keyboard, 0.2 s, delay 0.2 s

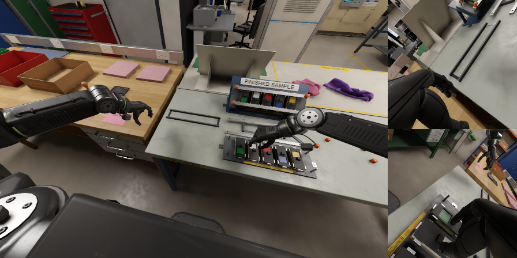R 268 476 280, 0 100 -1, -98 0 21, 20, tips 13 20 105, 12 68 106, 5 37 62, -8 34 54, -18 33 48. L -226 446 406, 0 100 0, -55 0 -84, 50, tips 12 -8 104, 20 -70 105, 6 -71 106, -8 -34 55, -18 -33 50. Base. Camera 1428, 0 79 62, 100 0 0

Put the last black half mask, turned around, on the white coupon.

R> r1 x5 index 0 -1 0 little 0 0 2
